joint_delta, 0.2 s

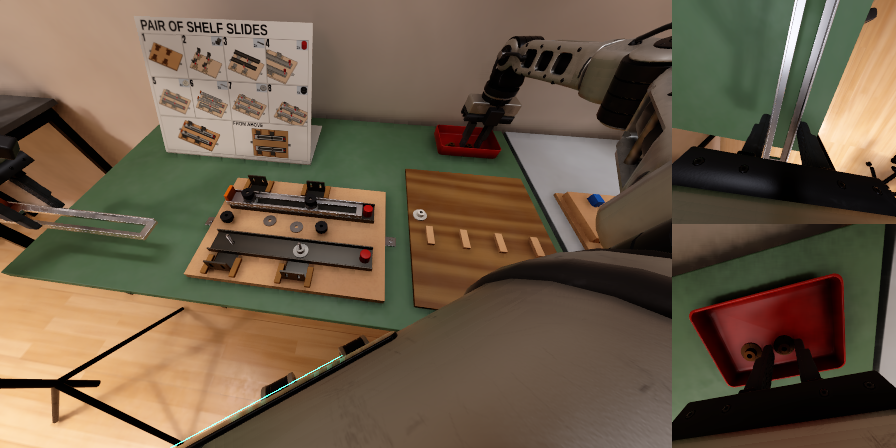R joints 91 64 -111 42 -75 77 9, 450 -610 9, 0 0 -100, -54 -84 0, 29. L joints 98 44 -104 63 99 -85 76, 555 344 77, 0 0 -100, -84 54 0, 38. Torso joints 384. Base. Head -25 54. Camera 106 -31 392, 53 -24 -81, -42 -91 0

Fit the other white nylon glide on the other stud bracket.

R523506502508488521503500 L500500500500501499500492 B500500500 E500500
